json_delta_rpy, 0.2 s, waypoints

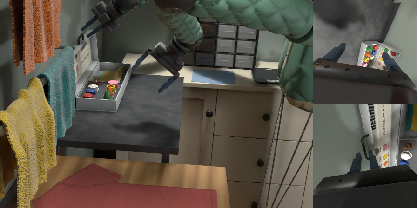R 902 -204 240, 77 2 -64, -64 -1 -77, 23. L 631 62 155, 64 1 -77, 77 1 64, 110. Base. Camera 476 1702 708, 7 -93 -37, -100 -9 4

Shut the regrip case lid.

{"right": {"position": {"x": 8.0, "y": 0.3, "z": -6.7}}, "left": {"position": {"x": -0.4, "y": 0.1, "z": 0.1}}, "base": {"forward": 0.0, "left": 0.1, "turn_left": 0.0}}
